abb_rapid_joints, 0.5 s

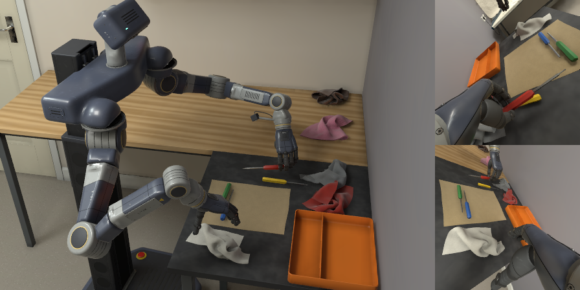R joints 75 53 -65 113 75 -88 -21, 422 -249 153, 0 0 -100, 71 71 0, 96, tips 15 -12 123, 21 106 124, 4 106 125, -13 107 122, -28 104 102. L joints 54 67 -80 75 94 -68 -59, 542 227 67, 6 2 -100, -33 95 0, 12, tips 15 -34 124, 22 -62 126, 4 -62 125, -12 -56 122, -27 -57 110. Torso joints 535. Base. Camera 761 -1295 1129, -25 81 -54, 96 29 -1
T_ROB_R: MoveAbsJ [74.9,53.4,-65.1,112.7,74.5,-88.2,-20.6], vmax, fine, tool0;
T_ROB_R: g_MoveTo 96.0;
T_ROB_R: Set_thumb [15.0,-12.1,123.1];
T_ROB_R: Set_index [21.1,105.7,124.2];
T_ROB_R: Set_middle [4.0,106.3,125.3];
T_ROB_R: Set_ring [-12.5,106.7,121.6];
T_ROB_R: Set_little [-28.1,104.4,102.2];
T_ROB_L: MoveAbsJ [54.3,66.7,-80.1,75.0,93.6,-68.4,-59.2], vmax, fine, tool0;
T_ROB_L: g_MoveTo 12.5;
T_ROB_L: Set_thumb [15.2,-34.4,124.2];
T_ROB_L: Set_index [21.8,-61.5,125.8];
T_ROB_L: Set_middle [4.0,-62.2,125.1];
T_ROB_L: Set_ring [-12.5,-56.1,121.9];
T_ROB_L: Set_little [-27.3,-57.3,109.7];
Set_torso [534.8];
Set_base [0.0,0.0,0.0];

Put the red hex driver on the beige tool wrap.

T_ROB_R: MoveAbsJ [74.9,53.3,-65.2,112.6,74.4,-88.1,-20.7], vmax, fine, tool0;
T_ROB_R: Set_thumb [14.9,-12.0,123.1];
T_ROB_L: MoveAbsJ [61.7,64.6,-87.0,95.2,74.9,-58.6,-22.2], vmax, fine, tool0;
T_ROB_L: g_MoveTo 0.0;
T_ROB_L: Set_thumb [17.3,-54.7,117.0];
T_ROB_L: Set_index [19.9,-48.4,120.9];
T_ROB_L: Set_middle [4.4,-56.0,122.5];
T_ROB_L: Set_ring [-12.4,-55.8,121.9];
T_ROB_L: Set_little [-27.1,-58.1,109.7];
